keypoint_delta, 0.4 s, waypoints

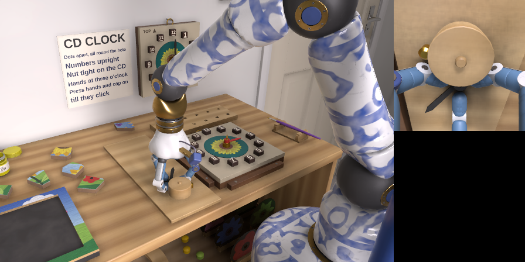R -50 482 655, -1 100 0, -99 -1 -16, 23, tips 0 -20 132, 17 10 132, -17 10 132. Base. Camera 489, 1 46 89, 100 -3 0

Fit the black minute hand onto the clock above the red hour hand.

R500501500492499499509499501t500505501i496498501m504498500 B500500500
